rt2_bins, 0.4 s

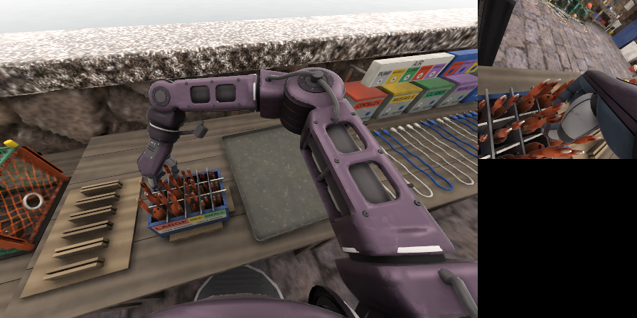R 347 171 178, 0 -1 -100, -82 57 -1, 17, tips 13 18 104, 12 59 105, 6 37 54, -9 35 48, -18 34 44. Base. Head -1 50. Camera 128 -3 522, 64 -2 -77, -3 -100 0

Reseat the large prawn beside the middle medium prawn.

0 127 125 128 128 128 128 248 128 128 128 128 128 128 128 128 128 128 128 128 128 128 128 128 128 128 128 128
